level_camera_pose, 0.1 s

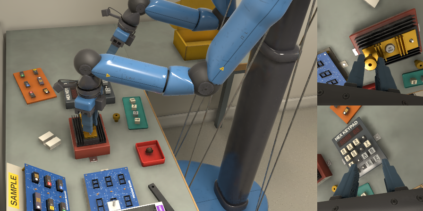R -123 746 1217, -44 89 -9, 12 16 98, 47. L -148 787 878, 0 100 0, 28 0 96, 24. Base. Camera 895, 5 62 78, 100 -8 0
R469686554456589491512516598047 L463697469500600500528500596024 B500500500

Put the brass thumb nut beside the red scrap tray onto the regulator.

L463698469500600500528500596012
